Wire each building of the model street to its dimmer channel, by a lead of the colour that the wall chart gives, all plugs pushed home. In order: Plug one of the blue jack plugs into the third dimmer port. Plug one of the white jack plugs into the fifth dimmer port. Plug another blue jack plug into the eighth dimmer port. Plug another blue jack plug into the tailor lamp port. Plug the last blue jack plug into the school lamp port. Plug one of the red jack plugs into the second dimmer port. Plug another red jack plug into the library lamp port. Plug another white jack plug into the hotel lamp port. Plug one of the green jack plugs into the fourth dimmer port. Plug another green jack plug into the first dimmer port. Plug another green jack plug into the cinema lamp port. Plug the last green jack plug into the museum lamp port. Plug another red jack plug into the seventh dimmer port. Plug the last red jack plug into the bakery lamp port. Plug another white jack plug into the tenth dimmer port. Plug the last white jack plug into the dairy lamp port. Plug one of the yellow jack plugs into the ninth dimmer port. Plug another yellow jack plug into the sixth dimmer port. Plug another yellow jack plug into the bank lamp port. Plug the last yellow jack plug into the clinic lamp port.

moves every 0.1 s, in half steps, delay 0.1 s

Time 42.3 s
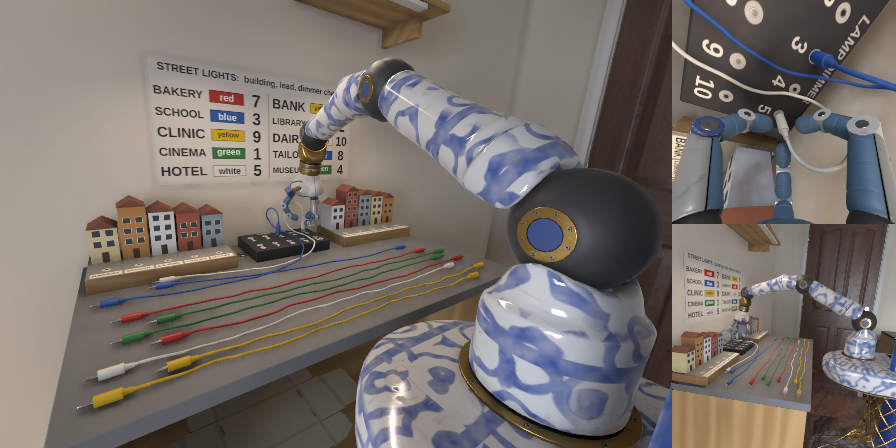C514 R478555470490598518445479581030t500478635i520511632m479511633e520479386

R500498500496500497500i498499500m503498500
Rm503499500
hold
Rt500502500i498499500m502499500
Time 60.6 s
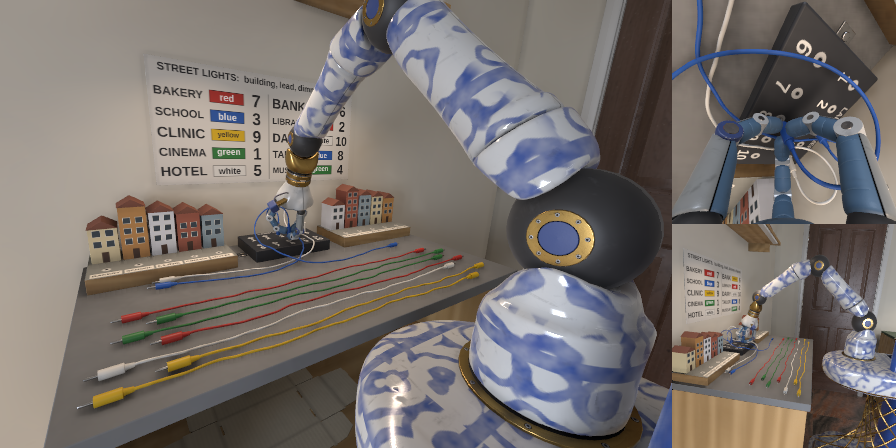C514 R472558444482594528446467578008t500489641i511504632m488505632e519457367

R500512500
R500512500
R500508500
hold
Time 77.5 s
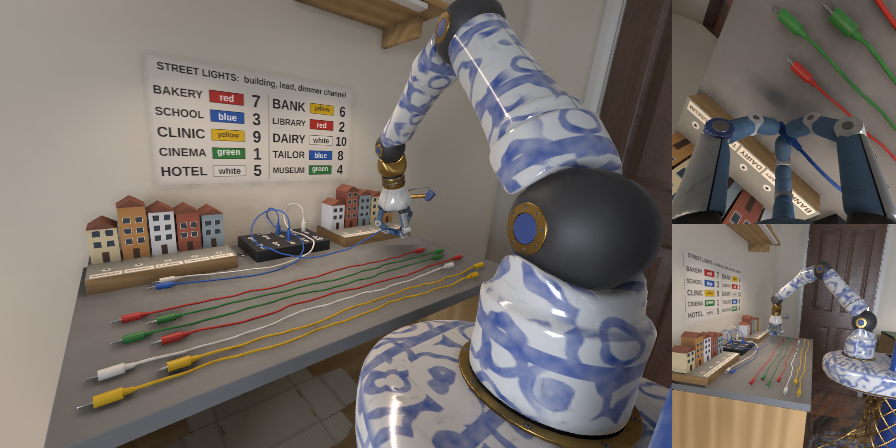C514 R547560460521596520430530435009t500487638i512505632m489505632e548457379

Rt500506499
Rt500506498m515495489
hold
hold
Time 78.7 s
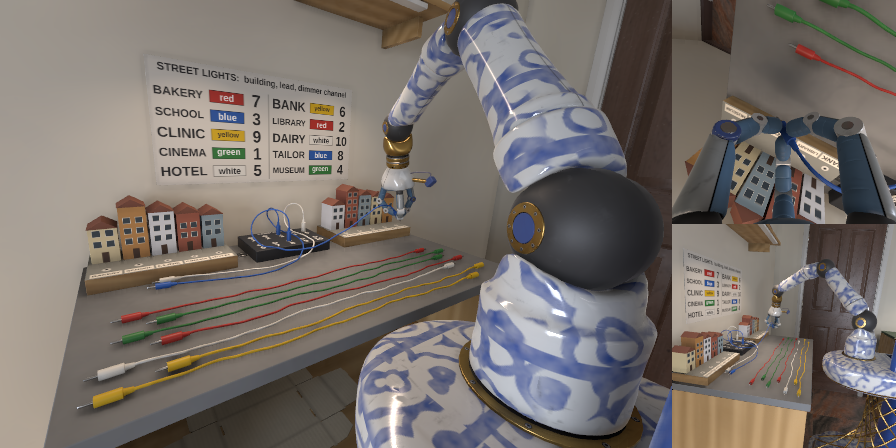C514 R546546466512597523409520463008t500489640i512505632m489505632e550455377

R496456536509554530500
R496470536506554532500
R497480538506552534500
R497490538504552533500
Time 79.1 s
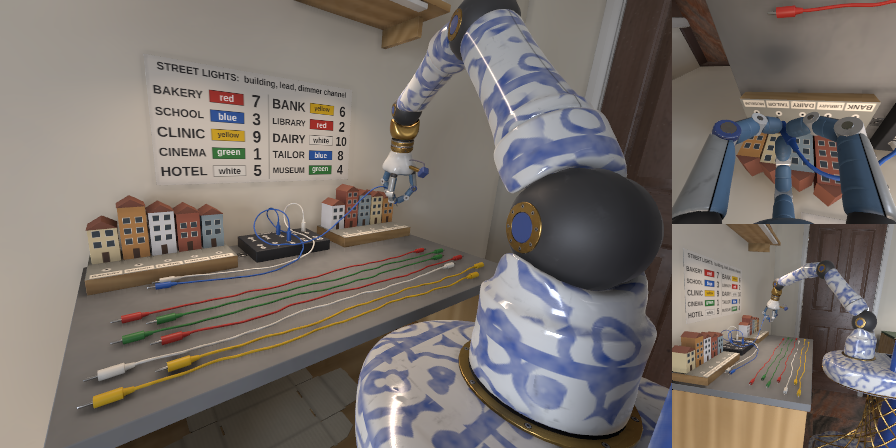C514 R544537475498596527400495508008t500489640i512505632m489505632e553457379

R496498536502552533500
R496502536502552535500
R497500538500552535500
R497502538498552534500
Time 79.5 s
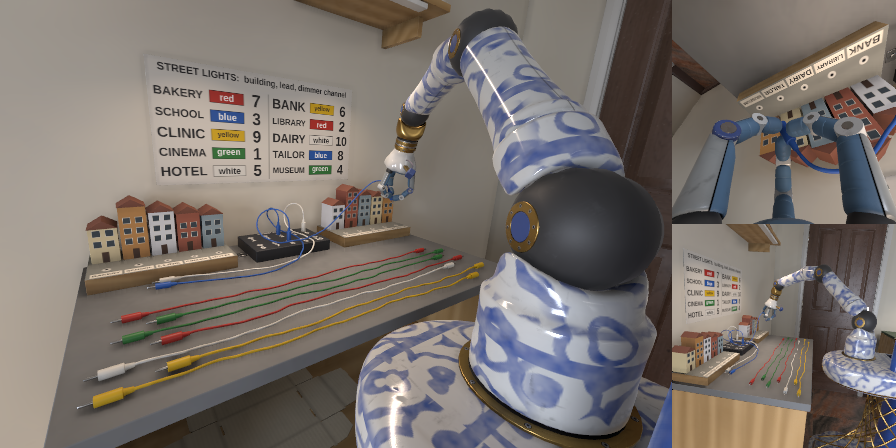C514 R543536482487594530412475541008t500489640i512505632m489505632e555460383

R496508536496552536500
R497534528496544532500
R498560522495536526500
R498568512497522518500
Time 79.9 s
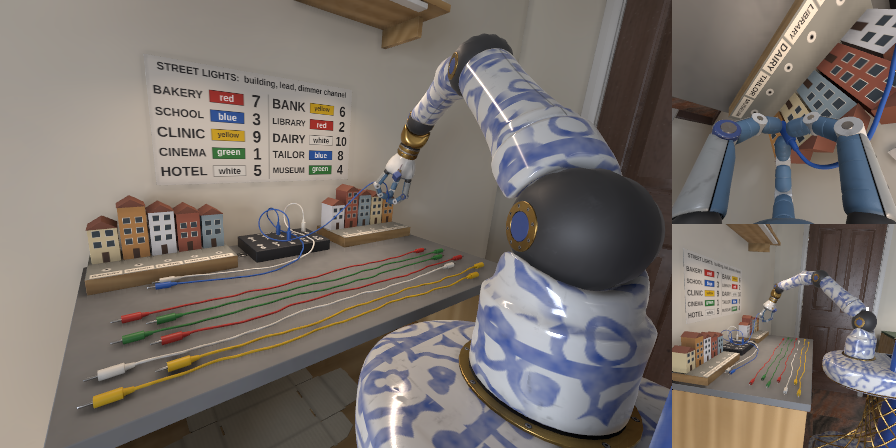C514 R542541489476591533440459569008t500489640i512505632m489505632e557467388

R499558504500512510500
R500536498
R500520498500502502500
R500508500
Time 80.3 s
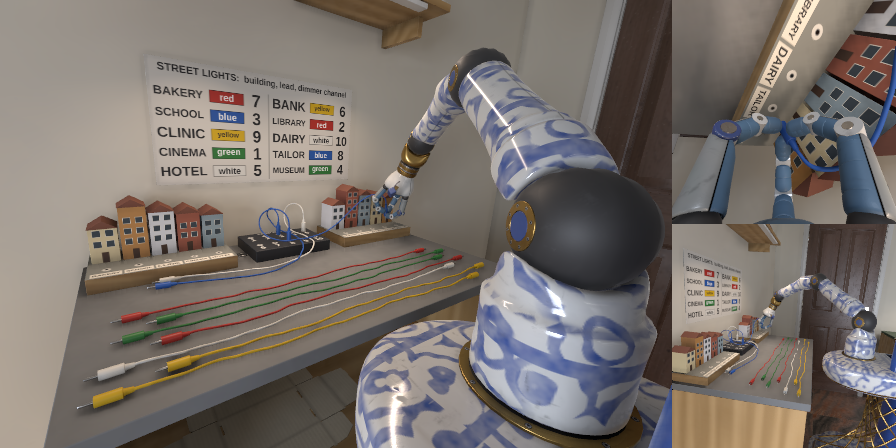C514 R542552490473590534449456574008t500489640i512505632m489505632e559471391

hold
hold
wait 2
R500502498
R500506498498498500500
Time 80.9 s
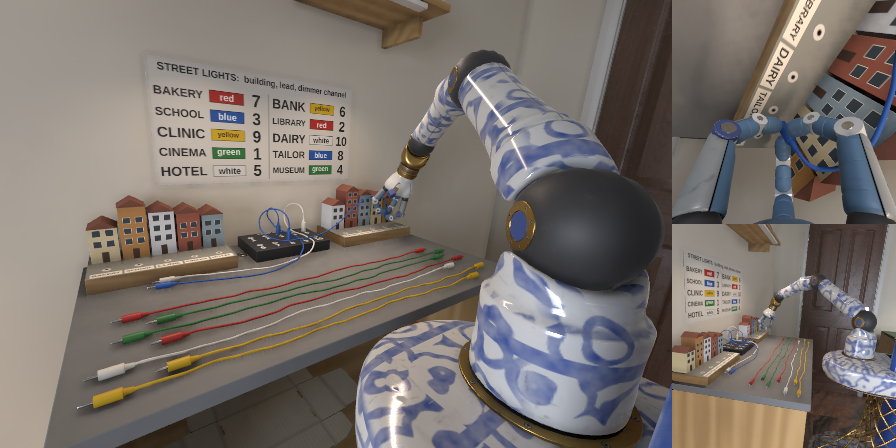C514 R542552490473590534449457574008t500489640i512505632m489505632e559472391

R499512496496498499500
R499516496494498499500
R498514500
R501512506
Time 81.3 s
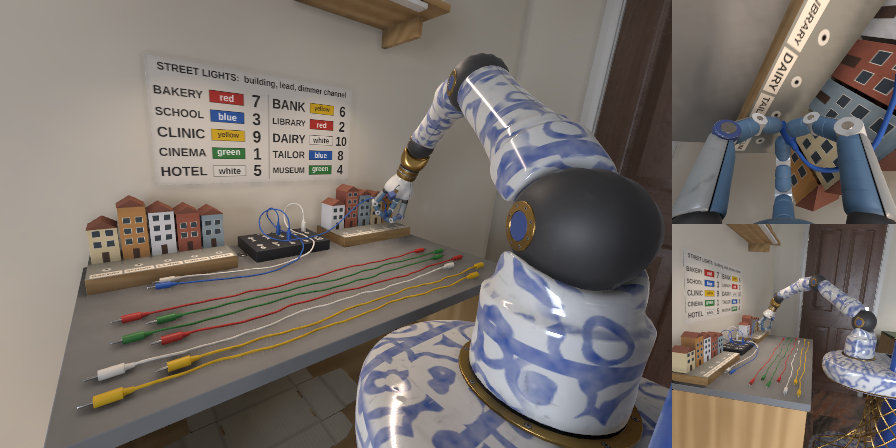C514 R542555489473591531448459575008t500489640i512505632m489505632e559474393

R501510508
R501508508
R499508506
R500508502
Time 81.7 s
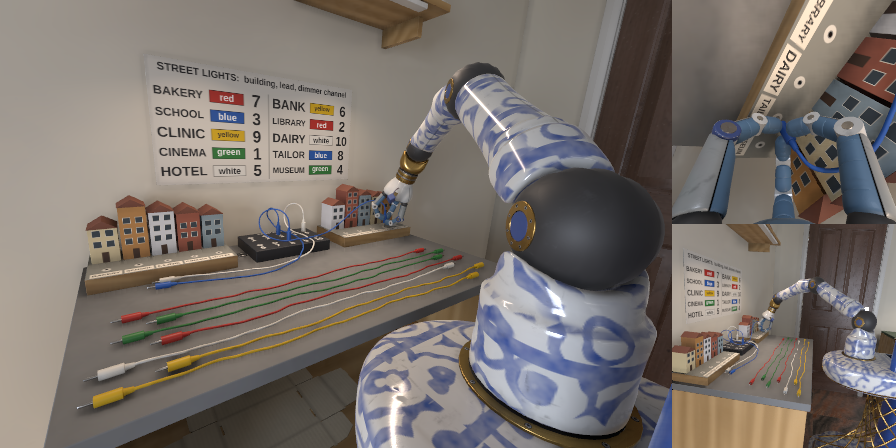C514 R542557491473591531448459575008t500489640i512505632m489505632e559477394

R500510500
R500512500
R500514498
R500514498
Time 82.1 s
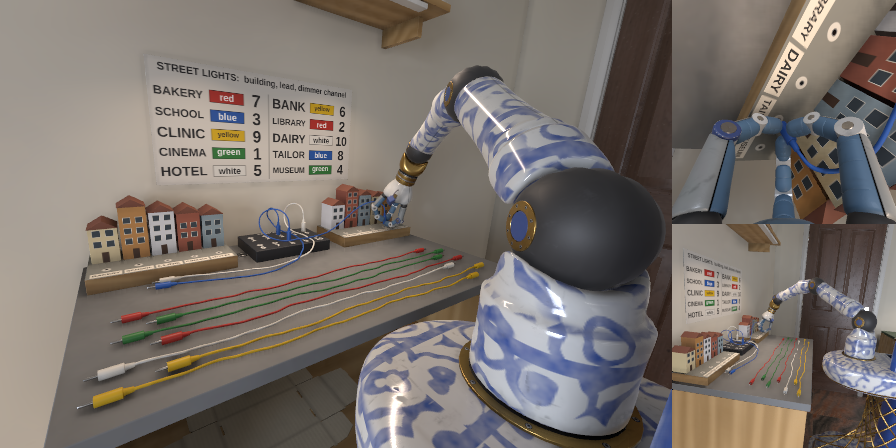C514 R542558491473591531448459575008t500489640i512505632m489505632e559477394

hold
hold
R500504500t500503499i488496492m512496492
R500498500t500501500i496499498m504498498
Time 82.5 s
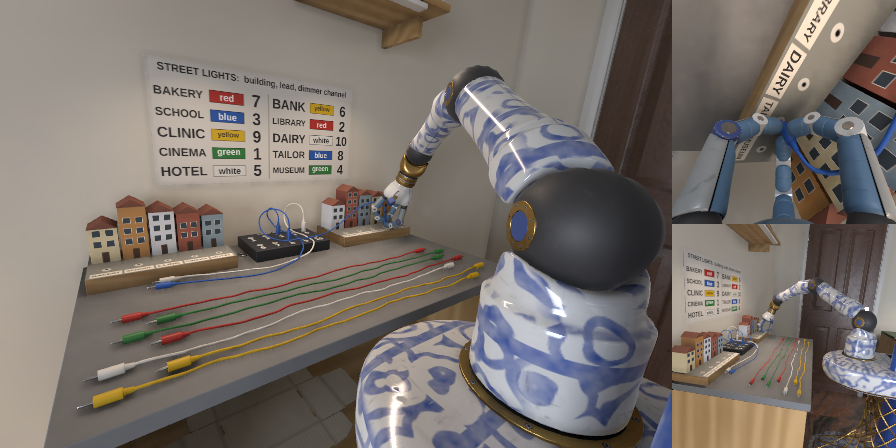C514 R542559491473591531448459575008t500489640i512505632m489506632e559477394

Rt500499500i501500500m499500500
R500498500i501501500m499501500
R498492502496500491500t500498499i501502500m498502500
R498488502491502484500t500497499i502502500m498502500
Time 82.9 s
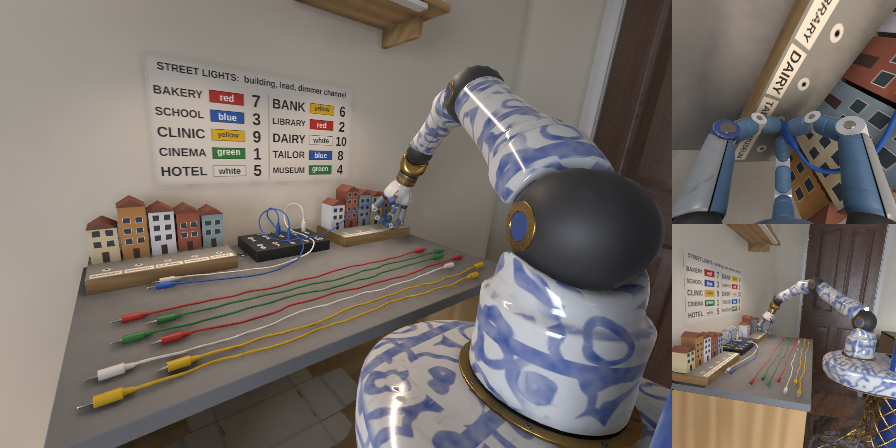C514 R542558491475592530447461575011t500488640i514506632m487506632e558477394

R495482503488504475500t500494498i505504500m495503500
R497480504487504471500t500489496i509506500m491506500
R495480503489504474500t500492495i507505500m493505500
R497486504490504478500t500497496i503503500m497503500
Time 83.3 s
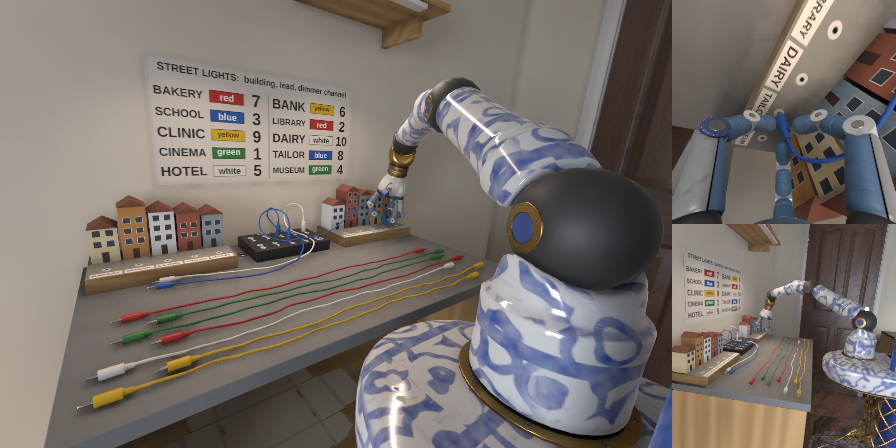C514 R542555491491597523444476579026t500479637i519510632m481510632e551481396

R500494502494502487500i499500500m501500500
Rt500502498i497499500m503498500
Ri497498500
hold
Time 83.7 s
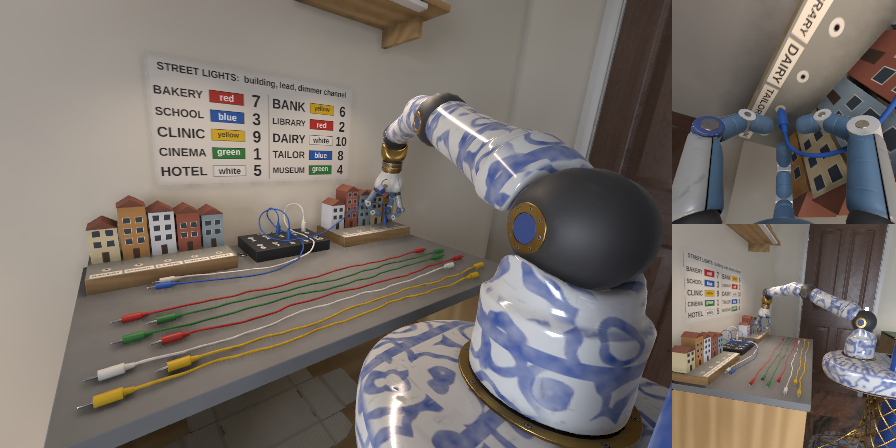C514 R542554492498598519443483580027t500479633i519511632m481511632e548487398

hold
R500498500
Rt500502500i498499500m502499500
R500500500498500500500t500504500i496498500m504498500
Rm504498500
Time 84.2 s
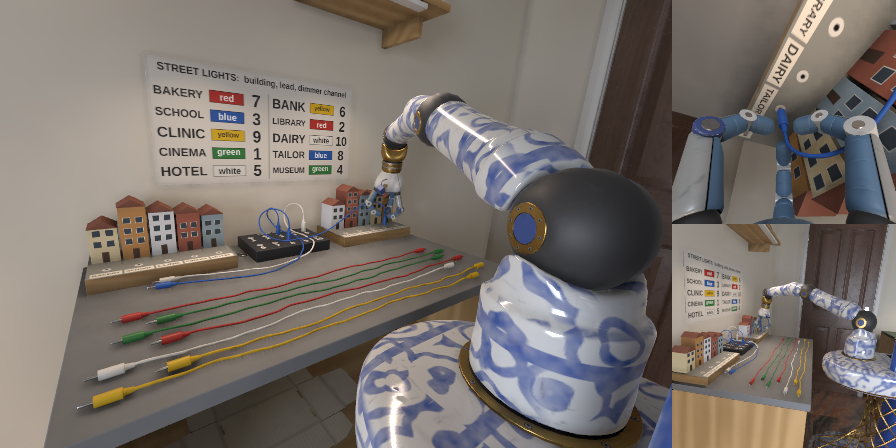C514 R542554492498598519443483580023t500480632i517509632m483510632e547487398

Rt500504500i496498500m504498500
Rt500504500i496498500m504498500
R500500500t500504500i496498500m504498500
R500502500t500504500i496498500m504498500
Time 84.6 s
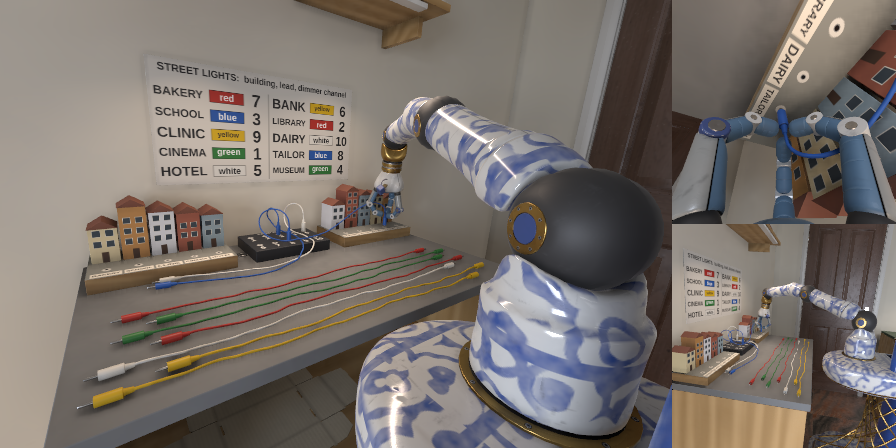C514 R542554492498598519443484580013t500486632i513507632m488507632e548488399

R500504500t500504500i496498500m504498500
R500504500t500504500i496498500m504498500
R500506500t500504500i496498500m504497500
R500510500t500500499i499500499m501499499
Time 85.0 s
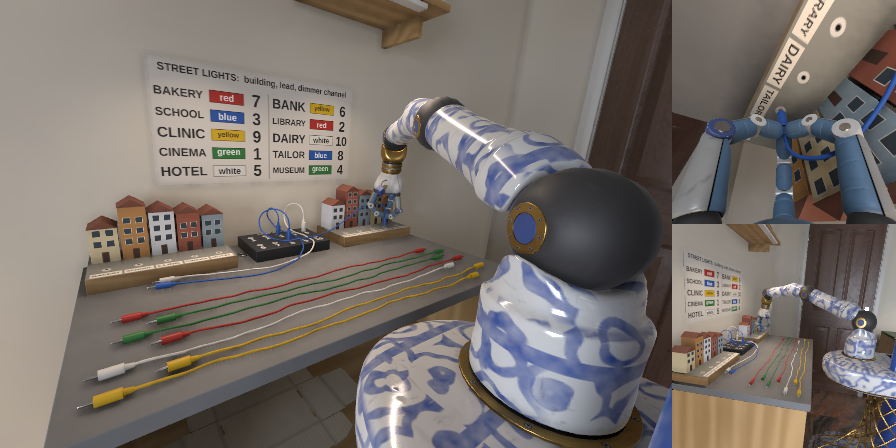C514 R542554492498598519443484580004t500490632i509505633m492505633e548489399

R500516500t500506496i491494493m509494493
R500520500t500512491i484490485m516490485
R500520500t500516489i479487481m521488480
R500522502m520488481
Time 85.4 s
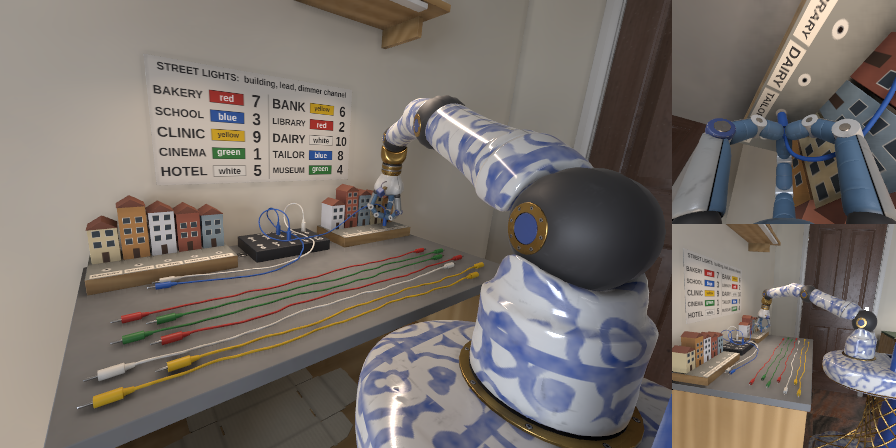C514 R542556491498598519443483580003t500491631i508506631m493505632e547488399

R500522502
hold
hold
R499510504t500512493i482489486m517490486
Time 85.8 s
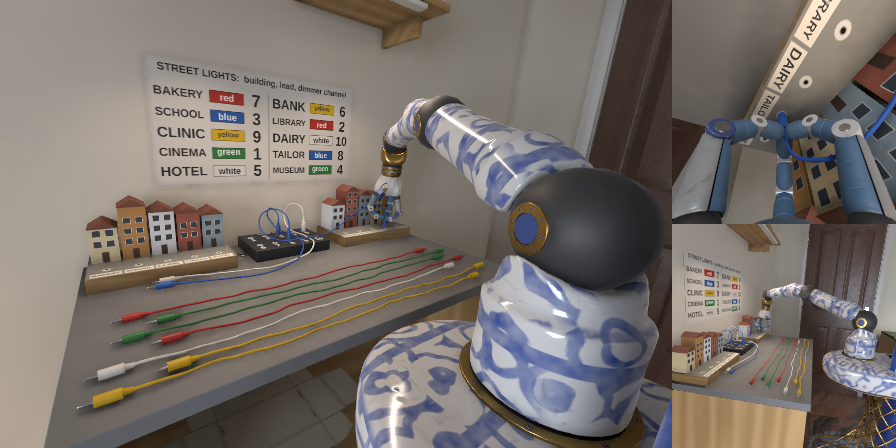C514 R542557491498598519443484580002t500491631i508506632m493505632e547488399

R499504504t500496506i498498502m501499502
R499500504t500475514i518510511m478512513
R500500502t500469514i528516513m469518514
R500498500t500467512i532518511m469518510
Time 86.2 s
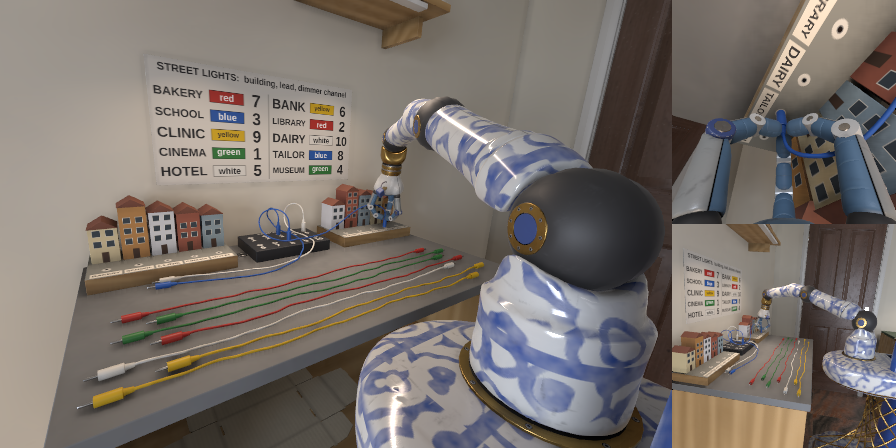C514 R542555492498598519443484580020t500482638i515509639m484509640e547489399

R500486502t500481503i519511505m483510503
R500474500t500493500i508504501m494504500
R502468500500502500500t500499499i501501500m499501500
R501444494500504502500t500499500
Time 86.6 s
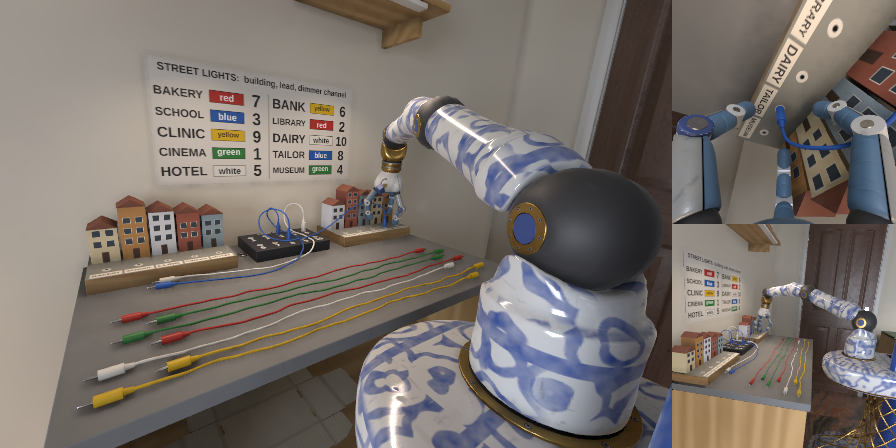C514 R542553492498598519443484581074t500455646i539522646m461523646e547488399

R494426487497504504500
R470428472495504505500t500499501
R444446459494508509500
R427470442494510511500
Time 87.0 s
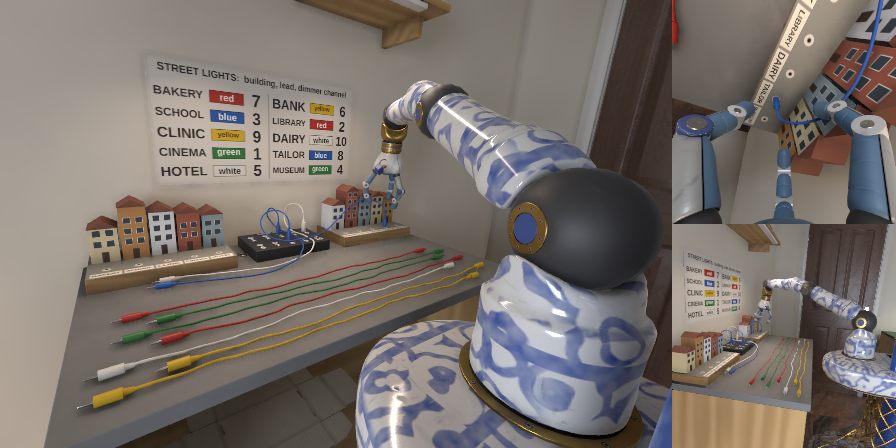C514 R537539488496598517446484583074t500455647i539523646m461523646e547484397

R421488431492510511500
R418496426492510511500
R416498426492510511500
R416500426490510510500
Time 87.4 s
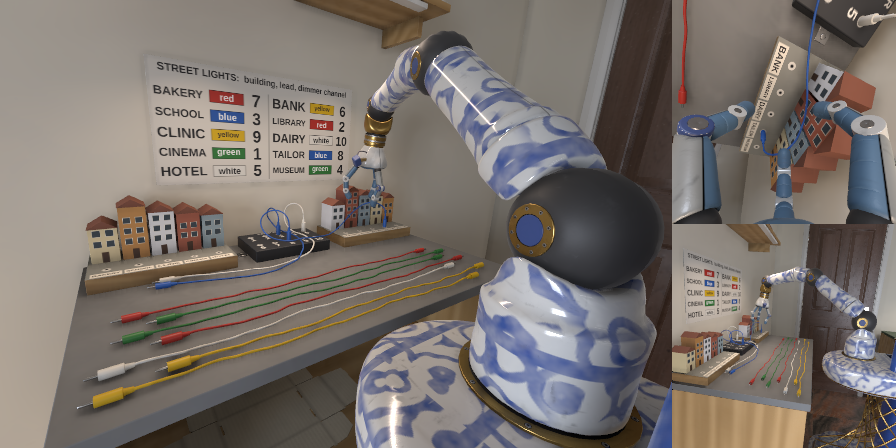C514 R520536473489599513455483588074t500455647i539523646m461523646e541467386

R418500428490510510500
R418500428490510512500e473466459
R418498426490510512500e473470459
R418498426490510510500e479474462
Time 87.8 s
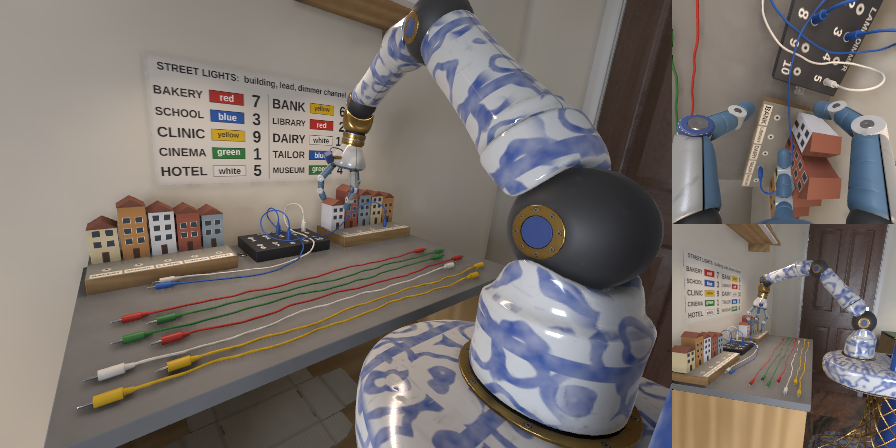C514 R502536457482598508463486592074t500455647i539523646m461523646e535458377

R416500426490510510500
R418500426490508510500
R418498428490508510500
R418498428490510510500
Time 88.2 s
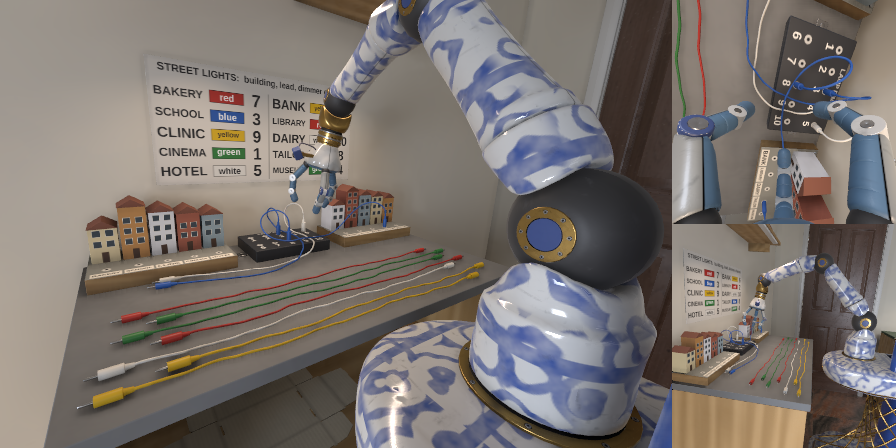C514 R484536441475597503471490595074t500455647i539523646m461523646e531452369

R418500428490510510500
R418500426490510510500
R418498428490510510500
R416500428490510510500
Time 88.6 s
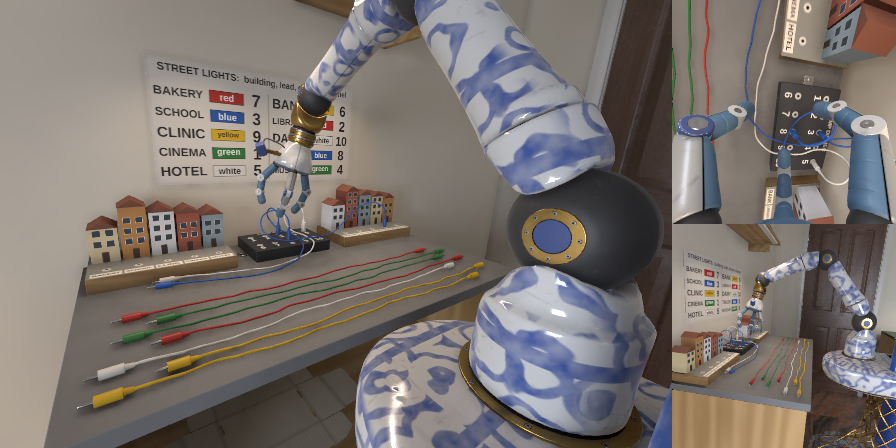C514 R464536424468595498480495598074t500455647i539523646m461523646e526449361

R418500428488508510500
R418498426488508510500
R419498428490510510500
R418500426490510510500
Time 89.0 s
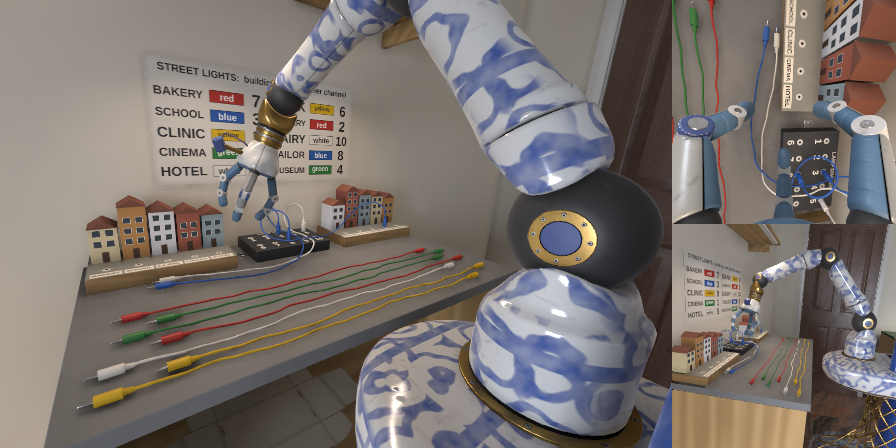C514 R448536410462592493486501599074t500455647i539523646m461523646e523449357

R416500426488510508500
R418500428488508508500
R416502426488508510500
R419512430490508510500
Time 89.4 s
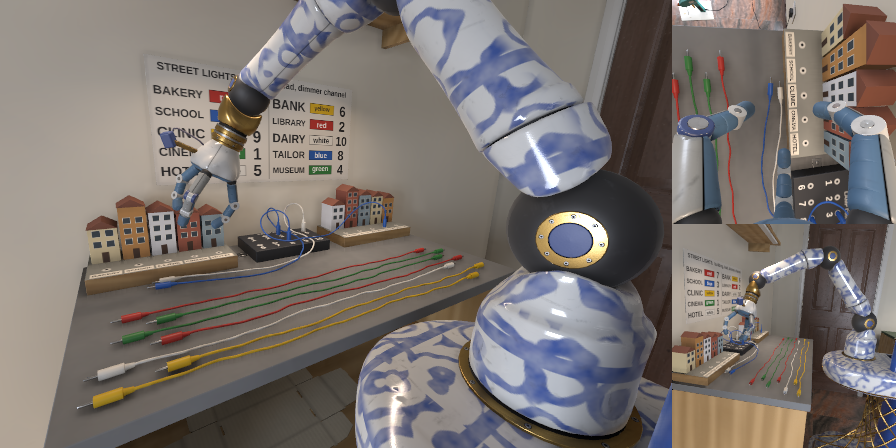C514 R430536394456589489493509599074t500455647i539523646m461523646e517449353

R425528442490508508500
R447556470493506507500
R469578494
R488574510
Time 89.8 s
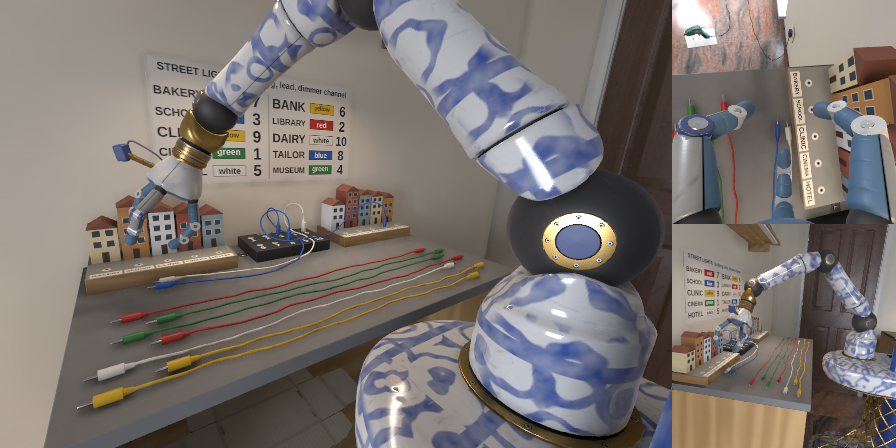C514 R416547384452586486497515599074t500455647i539523646m461523646e508456354

R496560509
R499548506
R502540502
R508530491
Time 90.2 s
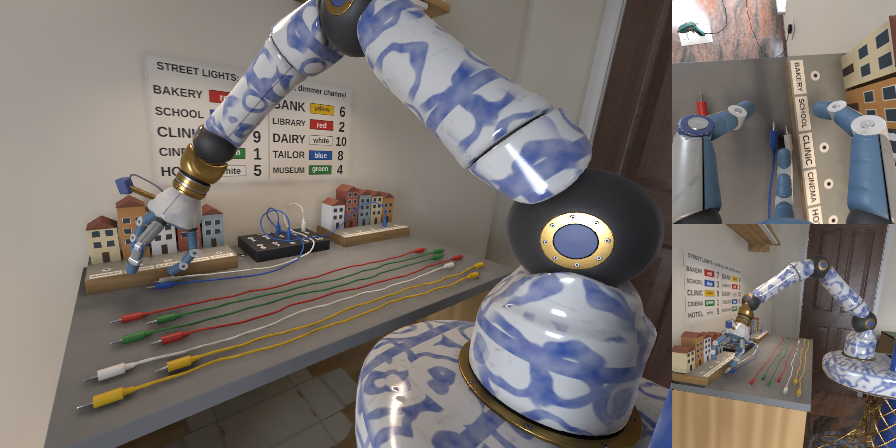C514 R415557386451586486497514599074t500455647i539523646m461523646e506460357

R512518480
R515508472
R516502468
R518500467
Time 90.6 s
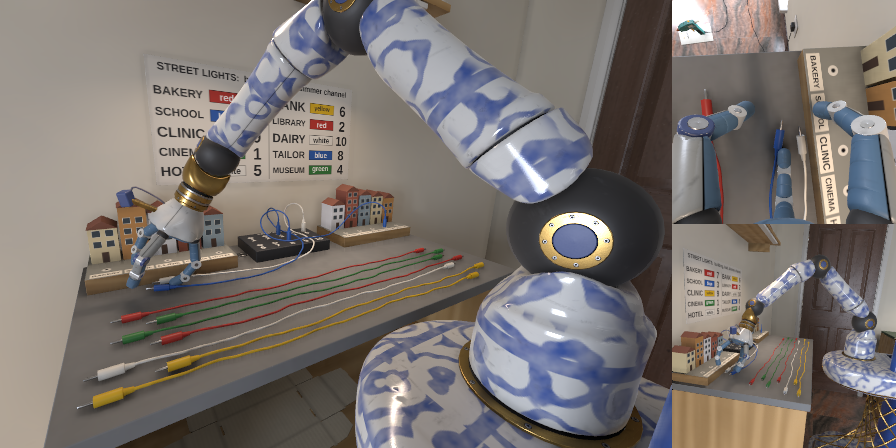C514 R418561380451586486497514599074t500455647i539523646m461523646e507459357

R516498468
R515500474
R510500479
R506500487
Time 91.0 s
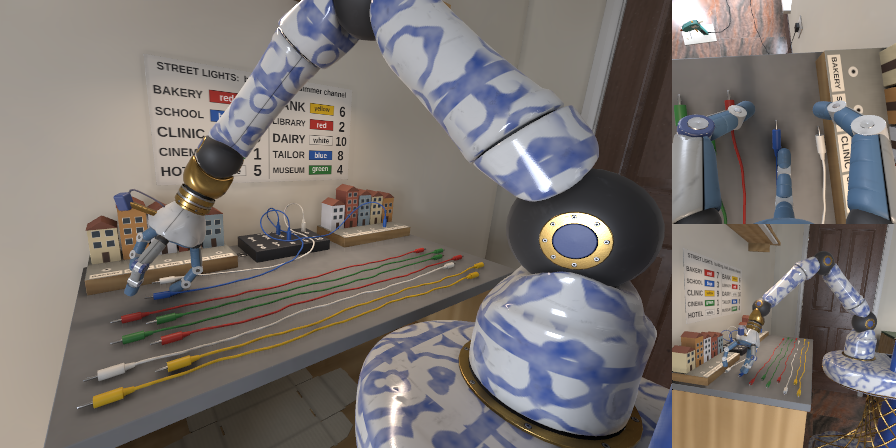C514 R421561375451586486497514599074t500455647i539523646m461523646e509456355

hold
hold
hold
hold
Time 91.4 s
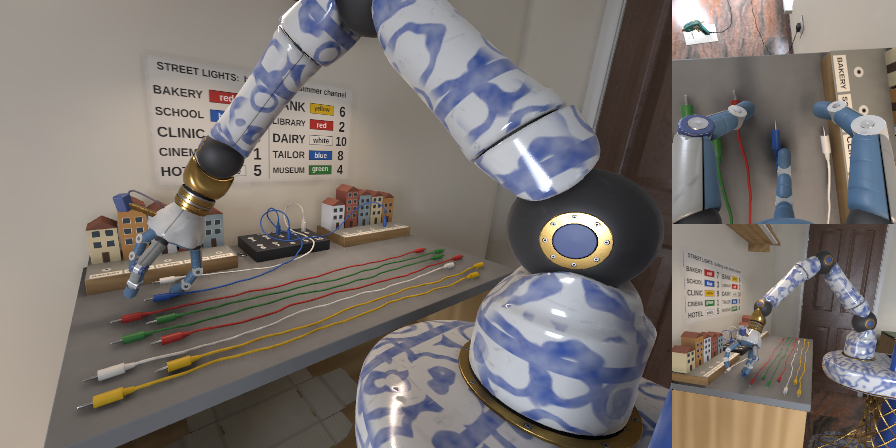C514 R421561374451586486497514599074t500455647i539523646m461523646e509455355

hold
R500492500t500505495i495497494m504497496
R500484500t500509491i490494488m509494490
R500474500t500512488i489493488m511493487
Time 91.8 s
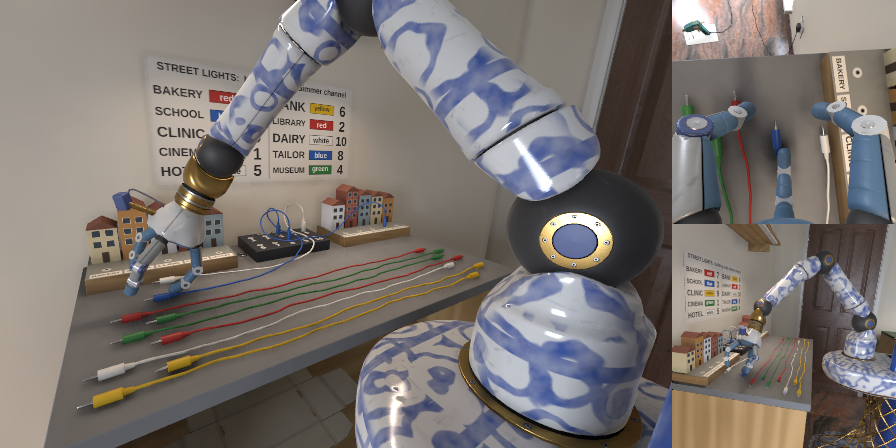C514 R421560374451586486497514599067t500458644i535521643m464521644e509455354

R502472500t500512490i490494492m510494490
R504482503496506497500t500509494i491495496m509495495
R506494503491512494500i492496499m508496499
R508502503486524489500m505497500
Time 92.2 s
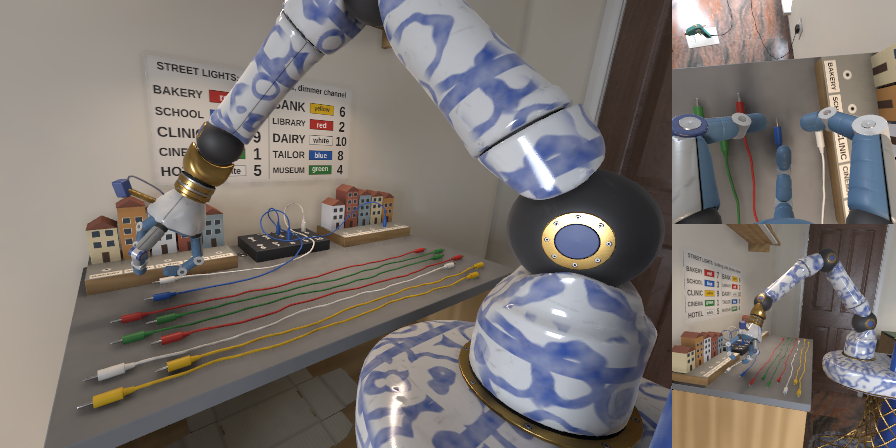C514 R422555374452586486500516599038t500472633i523513633m476514633e511453352

R511504504481536482500t500502500m503498500
R515504505478546478500t500505500
R517506507476552475500t500502499i495497497m506497497
R517506507476554475500t500502500i500499500m501500500
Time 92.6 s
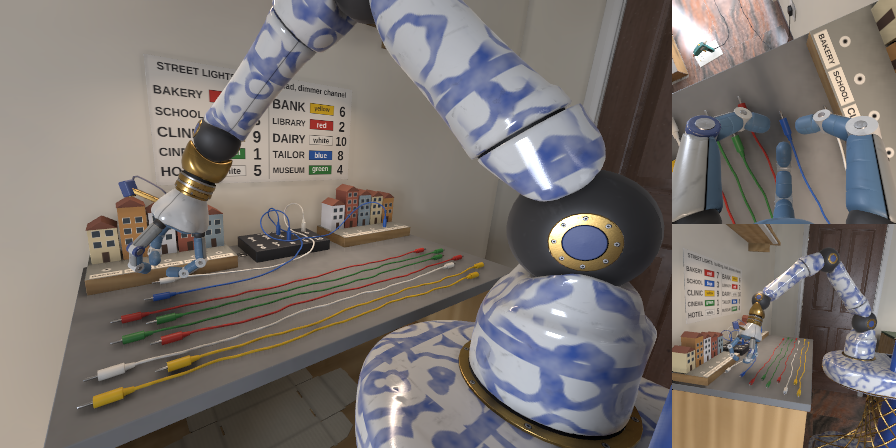C514 R425556375460590485531528591030t500476633i519511633m480511633e508454349

R517506507478554476500t500501500i498498499m502499499
R517506507482550478500t500502501i502501501m498501501
R517506507484546479500
R513504504487538481500t500501500
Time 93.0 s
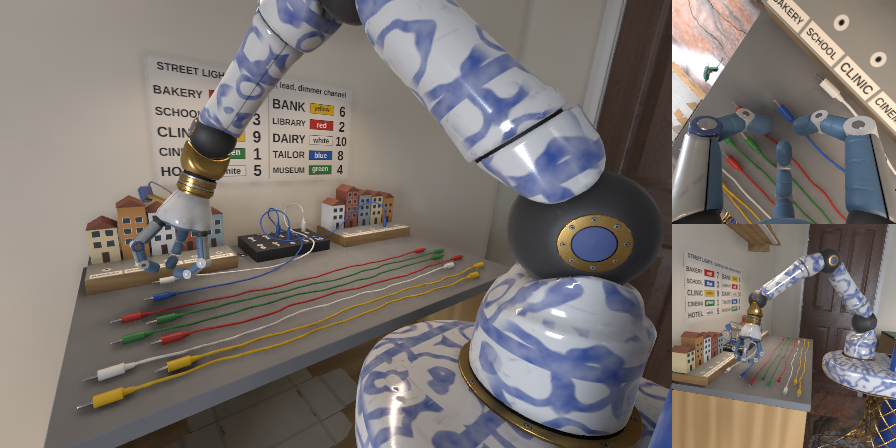C514 R429558377469594484567533567026t500477633i518510632m482510632e504455345

R508504503492528486500
R506502503495518493500
R504500501497510495500
R502500500
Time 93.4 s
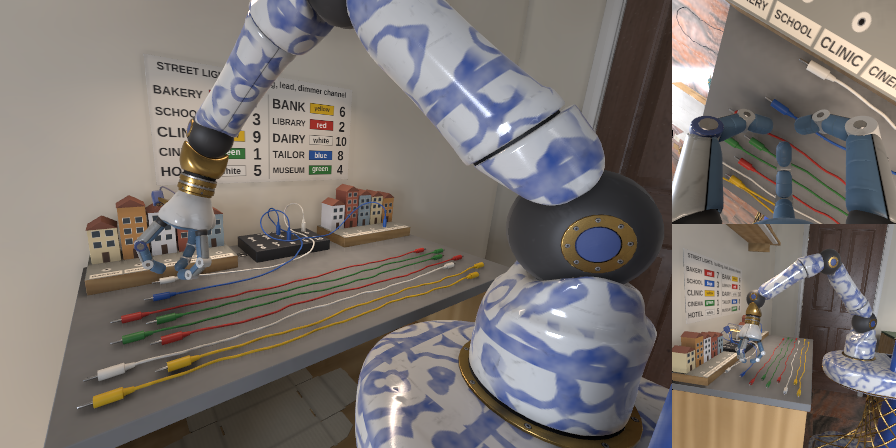C514 R431558377475595484581530550027t500478633i519511632m481511632e501457344

hold
hold
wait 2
R496506497
R491514496
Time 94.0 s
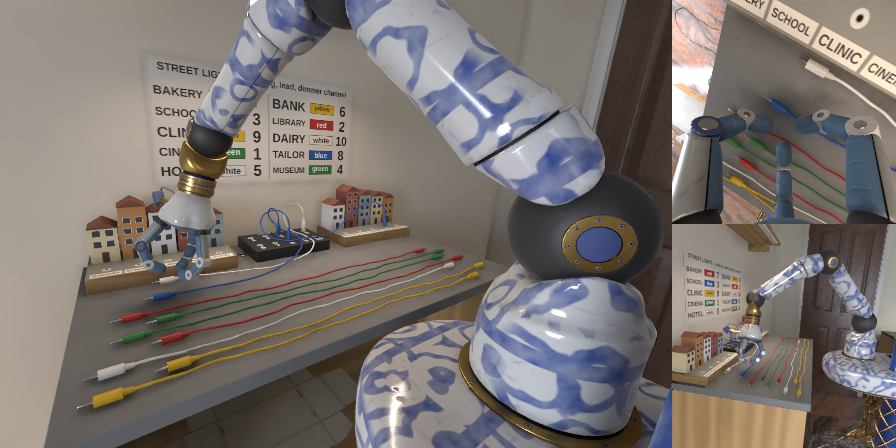C514 R431559377475596484581529550027t500478633i519511632m481511632e501457344

R481524492502498500500
R477532490
R481532491
R487526494
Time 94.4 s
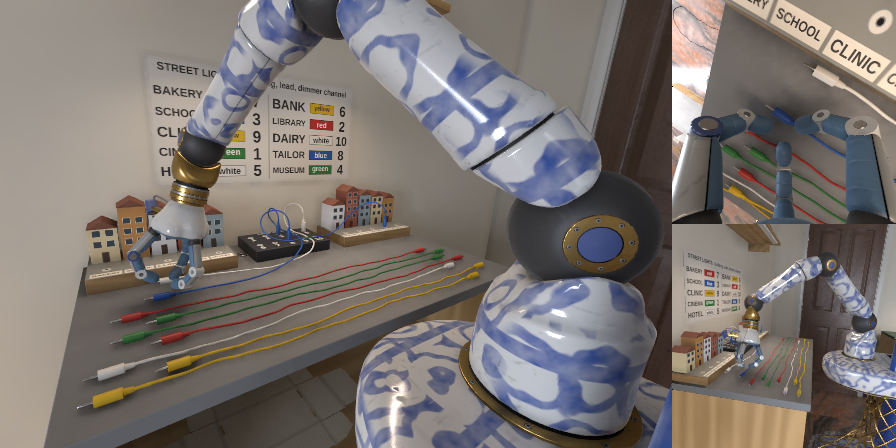C514 R427563376476596484581529551027t500478633i519511632m481511632e498460344

R492522497
R496520497
R498514500
R498508500
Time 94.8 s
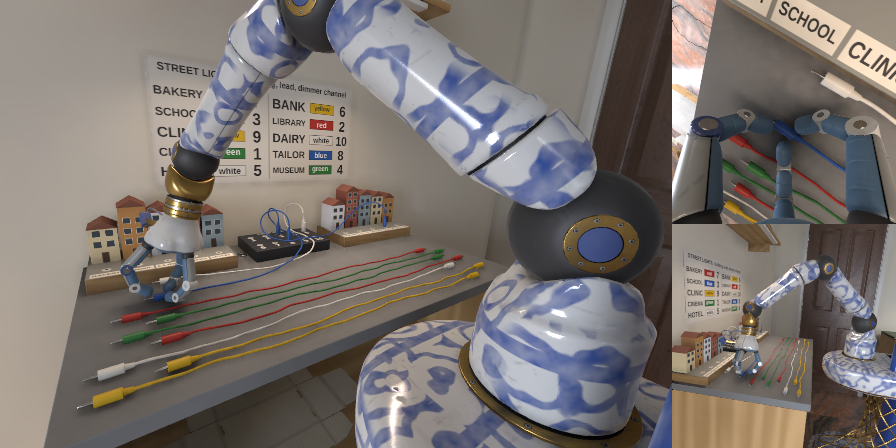C514 R425569375476596484581529551027t500478633i519511632m481511632e495464345

R500506500
hold
Ri501501501
hold
Rm499502502
hold
Rt500503500i499500501m501500501
R498502500t500505500i496498501m503499501
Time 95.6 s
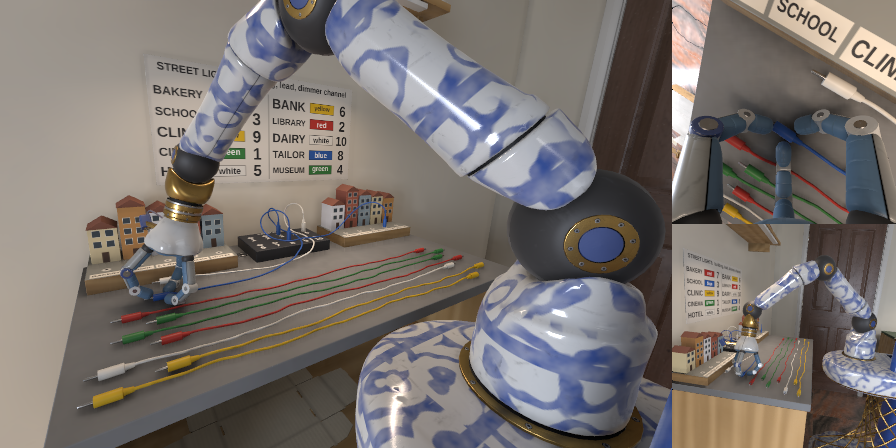C514 R425569375476596485581529551026t500479633i519510632m481510632e495464345

R498502500500502502500t500505500
Rt500504500i496498500m504498500
Rt500498500i496498500m504498500
Ri496498500m504498500
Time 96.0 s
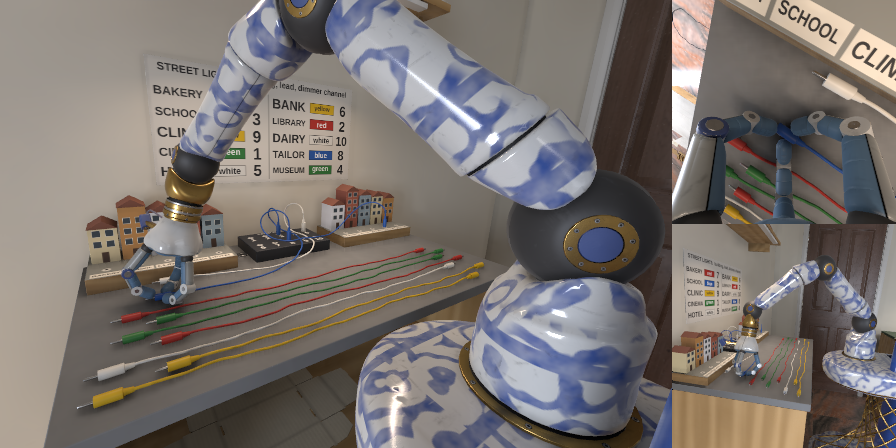C514 R425569375475596485581530551018t500483632i515508633m485509632e495463345

Ri496498500m504498500
Ri498499500m501499501
Rt500506497i493496494m507496495
R500494500t500512493i485492488m514492489
R500486500t500516490i480489482m519490482
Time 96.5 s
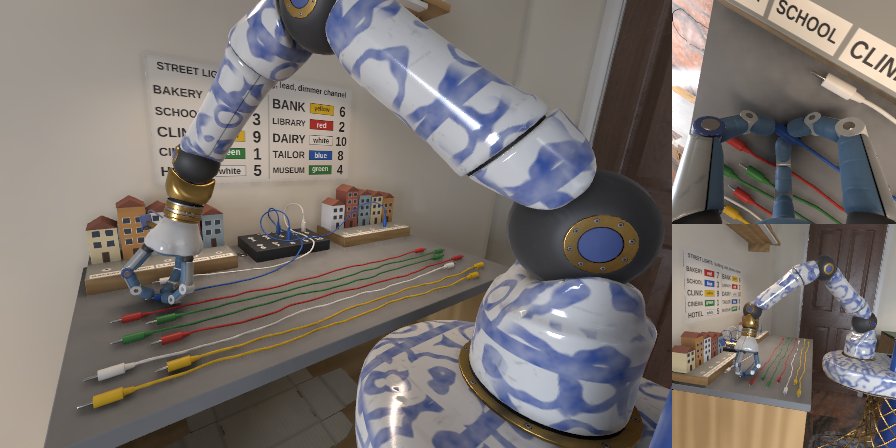C514 R425569375475596485581530551014t500481632i512506632m488506632e495463345

R502476500t500513492i481490483
R502468500m519491484
R500466500i481491484
R500470500
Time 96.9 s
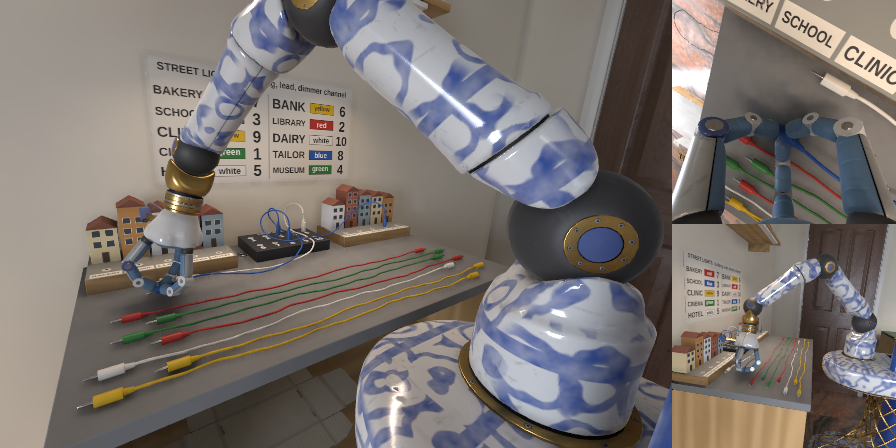C514 R425564375474595485581530551010t500485631i511505631m489505631e497461343

R500478500
R500486500
R500492500
hold
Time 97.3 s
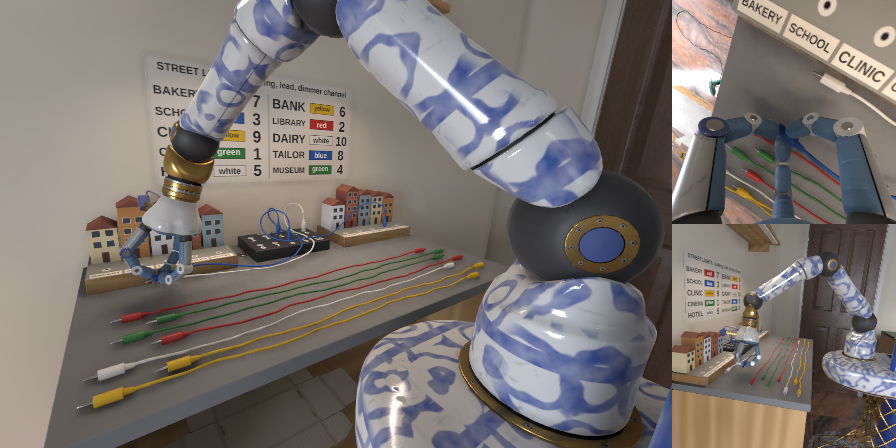C514 R425560375475595485581530551010t500485631i511505631m489505631e498459343

hold
hold
Rt500507507i485494489m515494489
hold
